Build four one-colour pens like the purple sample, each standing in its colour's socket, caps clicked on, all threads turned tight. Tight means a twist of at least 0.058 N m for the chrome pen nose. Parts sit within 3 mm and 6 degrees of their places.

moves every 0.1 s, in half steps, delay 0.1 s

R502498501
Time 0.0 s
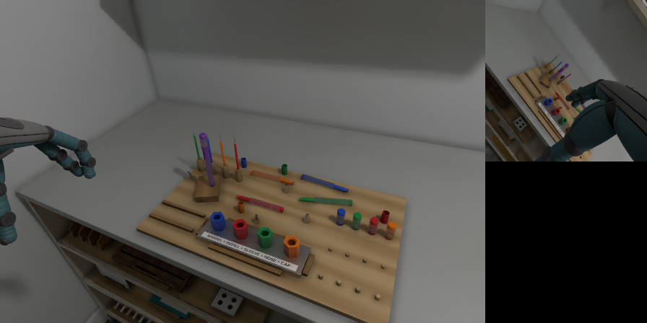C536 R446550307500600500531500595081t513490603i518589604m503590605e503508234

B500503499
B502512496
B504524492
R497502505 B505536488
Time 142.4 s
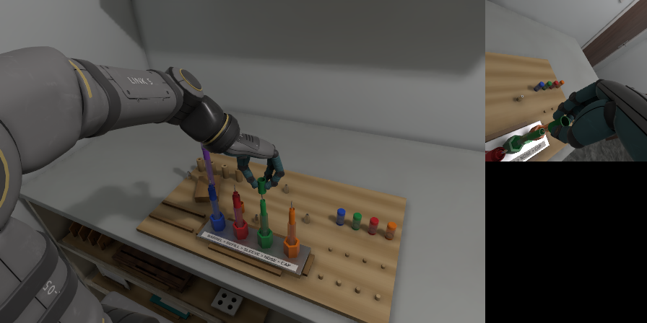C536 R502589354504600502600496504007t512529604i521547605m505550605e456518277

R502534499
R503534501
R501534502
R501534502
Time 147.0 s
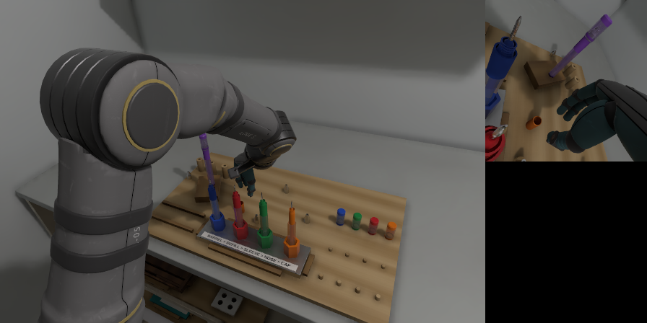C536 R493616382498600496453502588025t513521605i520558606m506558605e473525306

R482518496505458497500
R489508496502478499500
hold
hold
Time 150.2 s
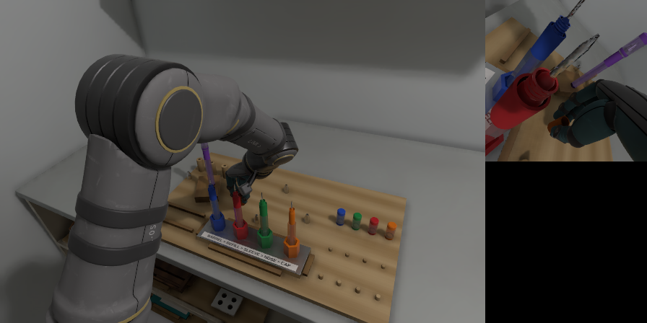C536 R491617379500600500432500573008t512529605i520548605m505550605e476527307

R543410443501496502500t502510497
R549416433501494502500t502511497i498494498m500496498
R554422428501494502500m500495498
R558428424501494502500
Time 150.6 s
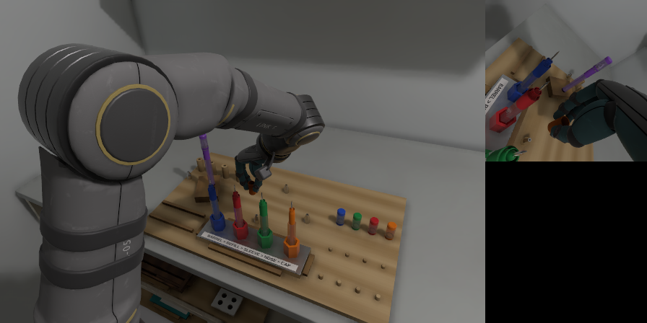C536 R498603369499600502430498571007t513529605i520548606m505550605e473523300

R562434422
R560442423499496503500
R556450425501496502500
R547470438501496502500
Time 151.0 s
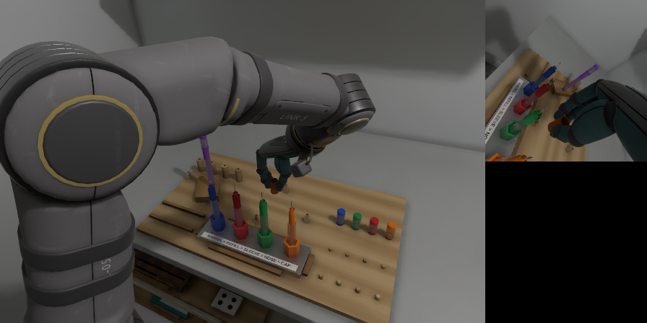C536 R510590352498600503428497569007t513529605i520548606m505550605e472521292

R534486456500496500500
R520498477
hold
hold
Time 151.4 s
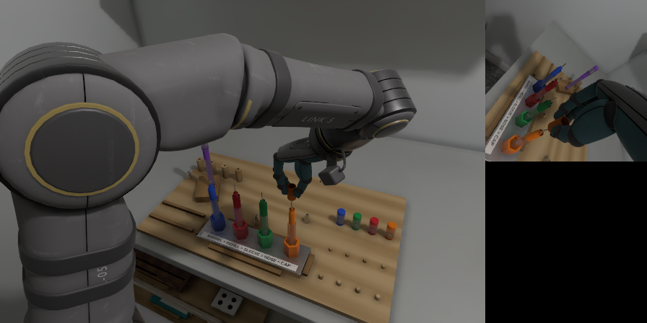C536 R515588346498600503426496568007t513529605i520548606m505550605e473521291

hold
R501512502495500503500
R501524502491500504500
R501534502491500504500
R501534502
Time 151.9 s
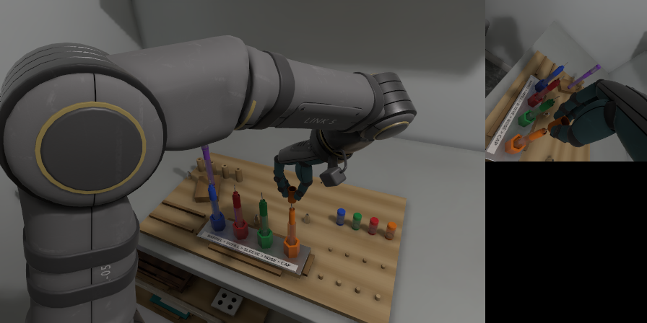C536 R515590346496600500427497568007t513529605i520548606m505550605e474521293

R500534500
R500534500i499493497m500496498
R501532502
R501532502
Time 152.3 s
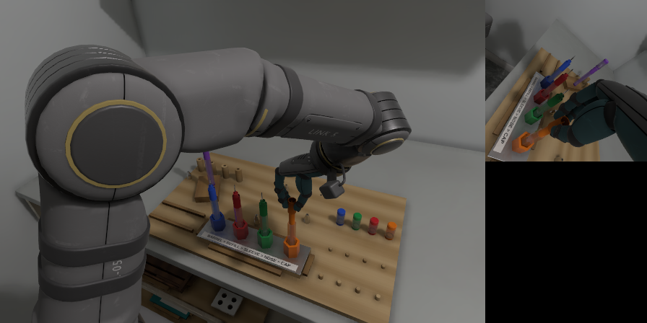C536 R515597346495600498427498568007t513529605i520548606m505550605e476522294

R502530499
R502526499
R502516499
R500508500
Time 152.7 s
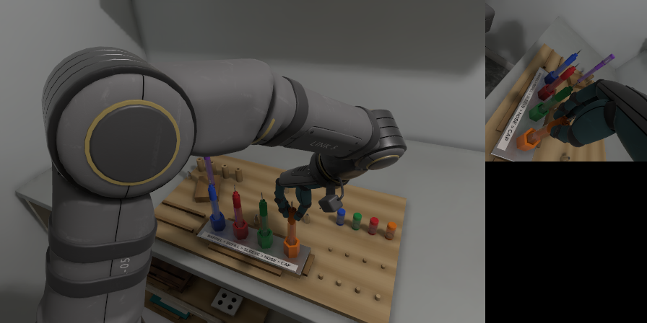C536 R515603346495600498427498568007t512529605i520547605m506550605e478523296

hold
hold
hold
Rt501506498i499497499m500498499
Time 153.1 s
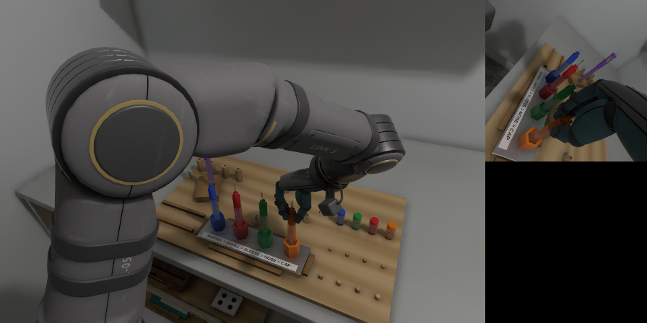C536 R515603346496600498427498568007t512529605i520547605m506550605e478523296

Rt500501500i500499500m500499500
Rt500499500i500501500m500501500
Rt500498500i500502500m500502500
Rt500498500i500502500m500503500
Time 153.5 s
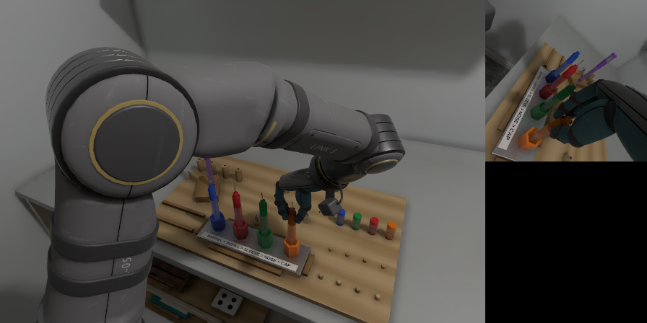C536 R515603346496600498427498568010t512527605i521549605m506551605e478523296

Rt500497500i500503500m500503500
Rt500494500i500508500m500507500
Rm500505500
Rm500503500
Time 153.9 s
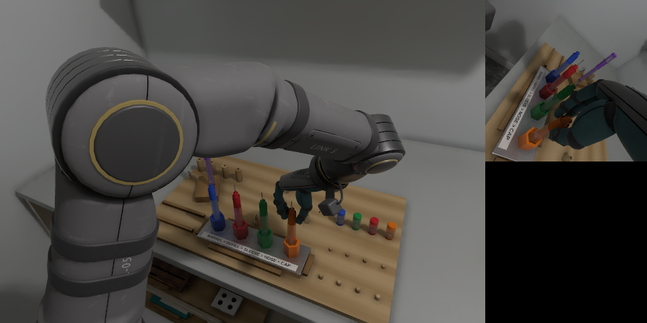C536 R515603346496600498427498568019t512523605i521554605m506556605e478523296

hold
hold
hold
R501490502t501500500
R501474502
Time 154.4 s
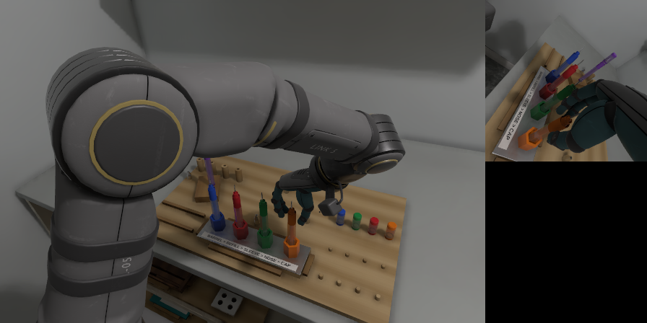C536 R515603346495600498427498568024t512521605i520558605m506558605e478523296

R503460501
R503454501
R509458509
R518470522500498500500
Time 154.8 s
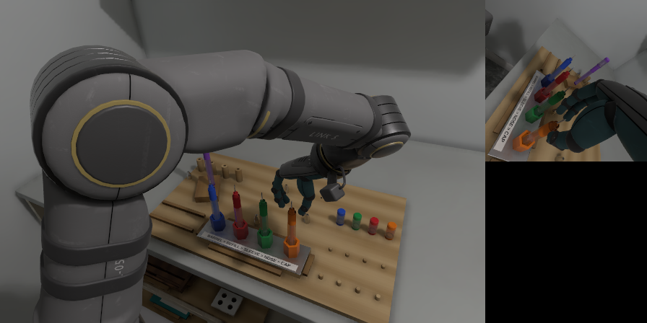C536 R516595347496600498427498568024t513521605i520558605m506558605e476522295

R515488539
R502510553502496499500
R479534562501496497500
R461556564503494496500
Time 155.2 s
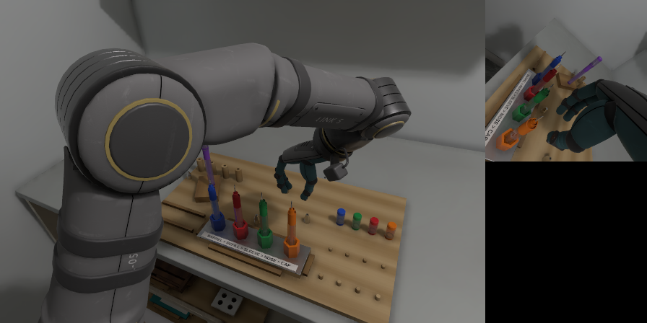C536 R516596356496600498425498566024t513521605i520558605m506558605e479524299

R448572562503494496500
R441580556501494497500
R442580549501494497500
R445578541503496496500
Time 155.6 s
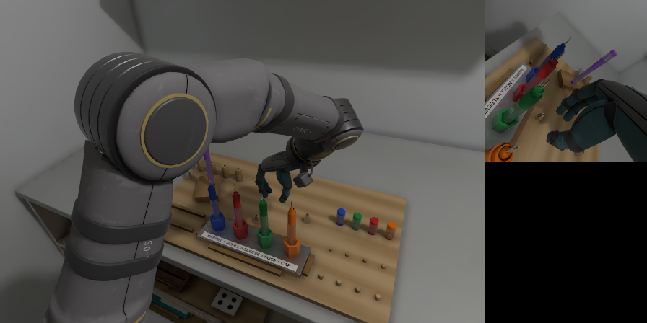C536 R507608366498600498423499563024t513521605i520558605m506558605e480526303

R454568532503496496500
R466556521e499514525
R481538512
hold
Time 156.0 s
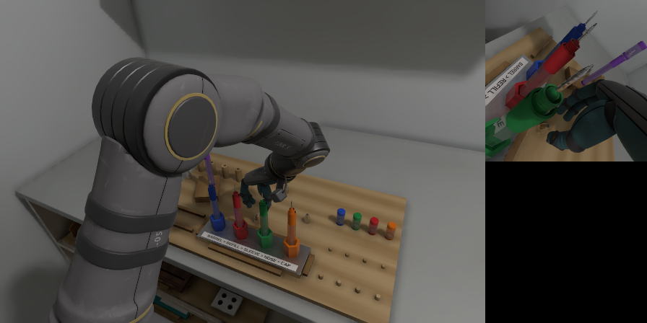C536 R499621371500600499421500562024t513521605i520558605m506558605e481529308

hold
hold
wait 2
R500484500500498500500
R500474500
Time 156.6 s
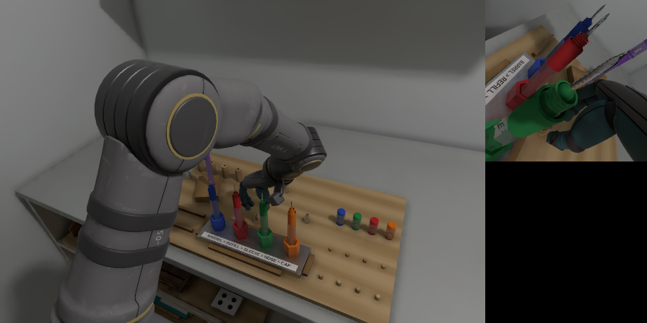C536 R498622372500600500421500562024t513521605i520558605m506558605e480530309

R500488500
R500512500
R500520500
hold
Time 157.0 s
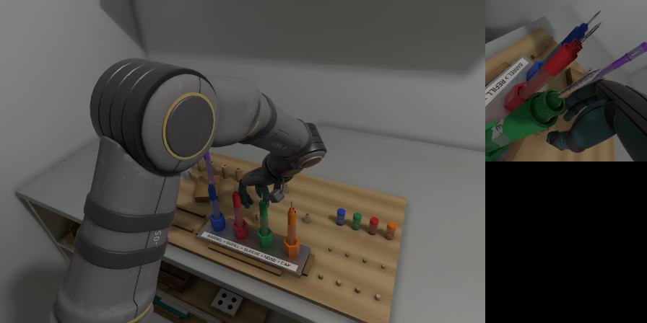C536 R498622372500600500421500561024t513521605i520558605m506558605e480529309

hold
hold
R502486499
R502476499
R502490499502500499500
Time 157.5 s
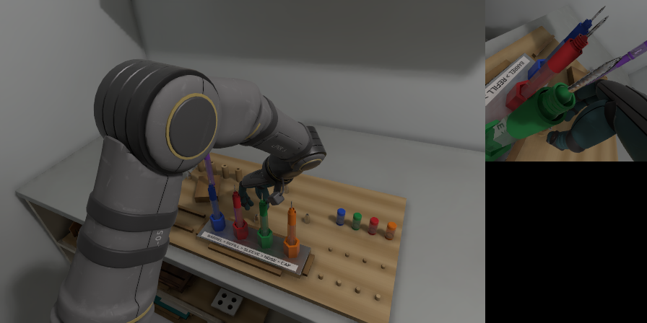C536 R498621371500600500421500561024t513521605i520558605m506558605e480529309

R502512499
R503518501
R501510502
R500502500
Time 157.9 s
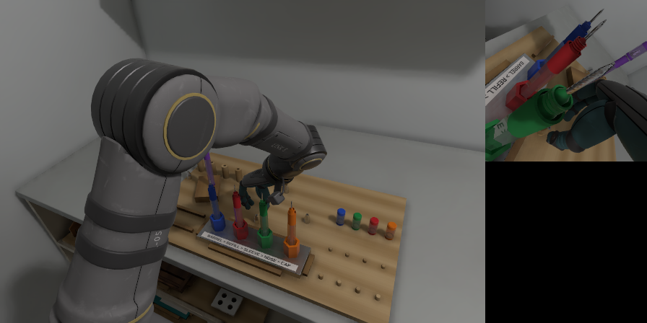C536 R498622371500600500421500561024t513521605i520558605m506558605e480529309

hold
hold
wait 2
R500486500500502500500
R501478502
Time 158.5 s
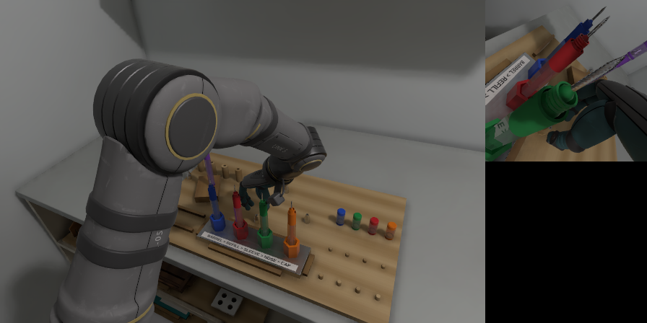C536 R498621371500600500421500561024t513521605i520558605m506558605e480529309

R501492502
R501514502
R500518500499500503500
R502510499
